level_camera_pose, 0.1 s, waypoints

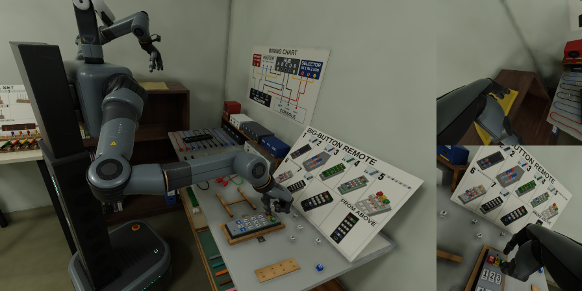R 216 486 520, 3 100 2, 99 -4 16, 6, tips 17 31 124, 25 62 125, 6 44 75, -13 40 67. L -342 145 1224, 0 100 0, -15 0 -99, 96, tips 17 13 122, 29 -106 123, 6 -107 125, -18 -107 121. Camera 555, 3 44 90, 100 -6 0
R554622380503600502599496516006t500500500i500500500m500500500r500500500 L414536556500600500485500401096t500500500i500500500m500500500r500500500

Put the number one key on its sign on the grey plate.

R544620399504600502600496509005t499500500m500500499r500500499 L414536556500600500484500401096
